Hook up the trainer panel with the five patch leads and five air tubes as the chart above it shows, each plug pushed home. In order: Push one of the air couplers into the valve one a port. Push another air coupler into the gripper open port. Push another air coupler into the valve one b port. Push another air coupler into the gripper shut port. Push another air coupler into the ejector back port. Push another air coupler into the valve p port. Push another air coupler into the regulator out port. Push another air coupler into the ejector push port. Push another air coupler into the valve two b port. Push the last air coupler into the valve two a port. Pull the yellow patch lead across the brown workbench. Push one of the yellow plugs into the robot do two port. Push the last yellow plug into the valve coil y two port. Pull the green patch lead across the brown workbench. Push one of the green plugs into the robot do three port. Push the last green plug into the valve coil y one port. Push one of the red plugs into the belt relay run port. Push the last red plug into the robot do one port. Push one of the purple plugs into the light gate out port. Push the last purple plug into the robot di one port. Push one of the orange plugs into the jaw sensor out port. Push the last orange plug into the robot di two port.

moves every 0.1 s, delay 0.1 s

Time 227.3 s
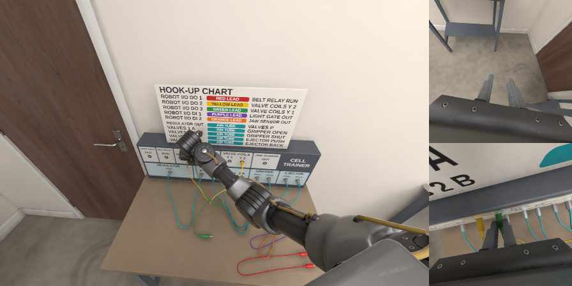C540 R479651394504591541600500491012e532620320 L342648187437573526537500593030e434607131 E479540

R500501499
hold
hold
R500501499500500500518
hold
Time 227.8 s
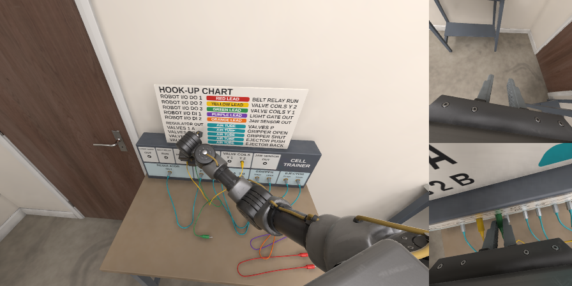C540 R479651393503590543600500491012e533620319 L342647186437573525537500593030e434607130 E479540

hold
hold
hold
R500499500
hold
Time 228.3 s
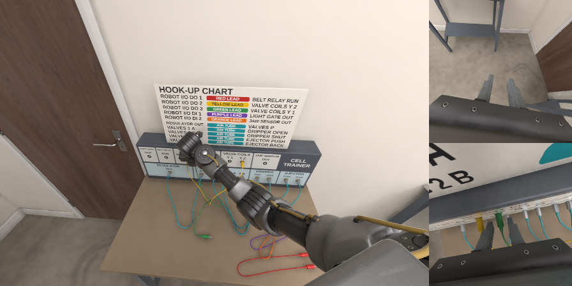C540 R479651392504591542600500491030e533620319 L342648186437573525537500593030e434607130 E479540

hold
R500500500
Re499497503
hold
Re498494506
hold
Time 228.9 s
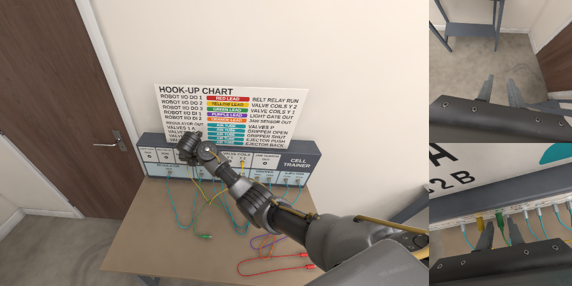C540 R479651392504590543600500491030e533620319 L342647186437573525537500593030e434607130 E479540

R500494498e495494504 L500505500e504509506
R500482493 L500518500e512528521
R508471489501499500500 L500532500e519539531
R525471486502499501500 L500539500e521538533
R545477486506499501500 L501535500
